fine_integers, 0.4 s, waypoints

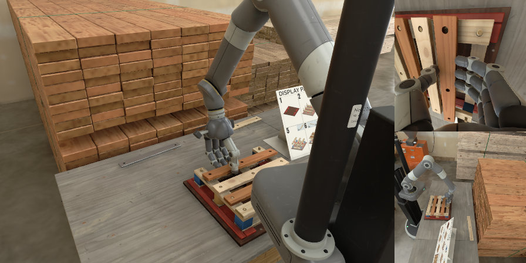R 456 135 91, -29 -11 -95, 90 30 -31, 34, tips 0 -59 177, 30 -2 168, 0 -2 168, -30 -2 169. Base. Camera -364 429 701, 85 -20 -48, -23 -97 0
45612,13459,9076,-17228,-23862,3875,3384,0,-5909,17733,3034,-212,16816,0,-195,16790,-3035,-208,16884,0,0,0

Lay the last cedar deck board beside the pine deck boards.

45602,13410,8550,-17239,-23867,3880,1929,0,-4016,17648,3034,-954,16430,0,-845,16414,-3034,-874,16538,-15,0,1
